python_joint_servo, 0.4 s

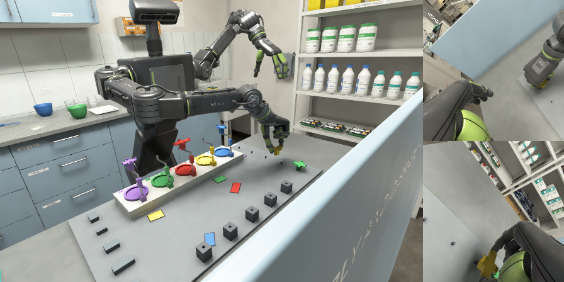R joints 82 5 -86 67 89 -50 -36, 549 134 78, 26 1 -96, 0 100 1, 26, tips 15 18 125, 15 73 125, 7 44 65, -10 41 57, -21 40 52. L joints -7 129 28 123 103 -57 53, 414 260 300, 0 0 -100, -100 0 0, 96, tips 15 12 123, 21 -106 124, 4 -106 125, -13 -107 122, -28 -104 102. Torso joints 438. Base. Camera 961 -511 423, -70 59 -39, 66 75 -6
right.servo_j([1.438, 0.079, -1.509, 1.167, 1.562, -0.871, -0.629])
right.gripper.move(0.026)
right.move_thumb(0.015, 0.018, 0.125)
right.move_index(0.015, 0.073, 0.125)
right.move_middle(0.007, 0.044, 0.065)
right.move_ring(-0.010, 0.041, 0.057)
right.move_little(-0.021, 0.040, 0.052)
left.servo_j([-0.118, 2.257, 0.489, 2.148, 1.802, -0.998, 0.928])
left.gripper.move(0.096)
left.move_thumb(0.015, 0.012, 0.123)
left.move_index(0.021, -0.106, 0.124)
left.move_middle(0.004, -0.106, 0.125)
left.move_ring(-0.013, -0.107, 0.122)
left.move_little(-0.028, -0.104, 0.102)
torso.move(0.438)
base.move(0.000, 0.000, 0.000)

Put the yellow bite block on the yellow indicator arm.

right.servo_j([1.546, 0.395, -1.523, 1.662, 1.534, -0.902, -0.391])
right.gripper.move(0.011)
right.move_thumb(0.015, 0.034, 0.122)
right.move_index(0.017, 0.058, 0.122)
right.move_middle(0.007, 0.045, 0.063)
right.move_ring(-0.011, 0.043, 0.056)
right.move_little(-0.021, 0.041, 0.052)
left.servo_j([-0.114, 2.256, 0.491, 2.142, 1.810, -1.004, 0.919])
torso.move(0.435)
